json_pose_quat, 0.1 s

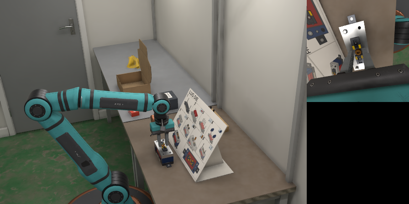R 321 30 81, 0 0 -100, -96 -27 0, 25. Base. Camera 360 -1512 1108, -4 89 -46, 100 1 -6
{"arm": {"position": [0.321, 0.030, 0.081], "rotation": [0.000, 0.798, -0.603, 0.000], "gripper": 0.025}, "base": [0.000, 0.000, 0.000]}

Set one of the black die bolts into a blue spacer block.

{"arm": {"position": [0.324, 0.050, 0.103]}}
